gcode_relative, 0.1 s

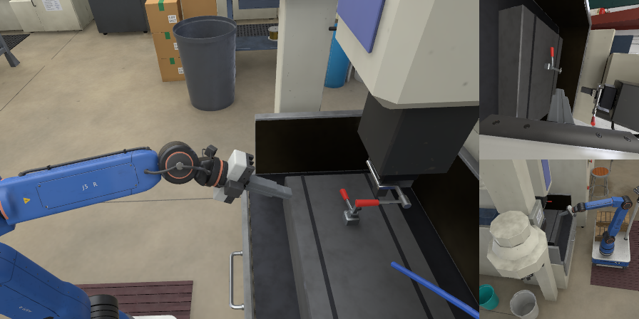R 391 -667 1082, 2 -89 -45, 0 -45 89, 0. Camera -105 -566 1657, 74 1 -68, -2 -100 -4

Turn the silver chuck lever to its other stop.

G91 G1 X-19.0 Y-13.6 Z5.9 A-2.1 B0.0 C0.3 S0.0
